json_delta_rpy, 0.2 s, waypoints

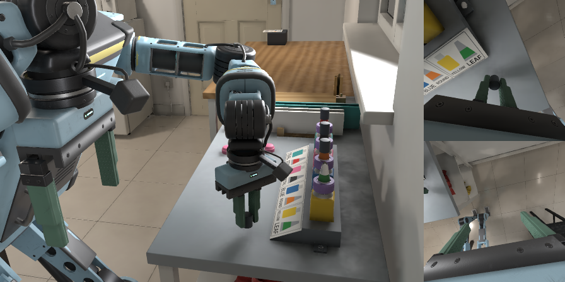R 340 -314 271, 0 0 -100, 0 -100 0, 110. L 469 13 39, 0 -1 -100, -71 -71 1, 21. Base. Camera 581 -666 515, -23 88 -41, 97 23 -5

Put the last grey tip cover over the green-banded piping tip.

{"right": {"position": {"x": -0.2, "y": 0.3, "z": 0.0}}, "left": {"position": {"x": 18.9, "y": 5.3, "z": 38.0}, "rotation": {"roll": 0.0, "pitch": 0.0, "yaw": 8.5}, "grip": 0.12}}
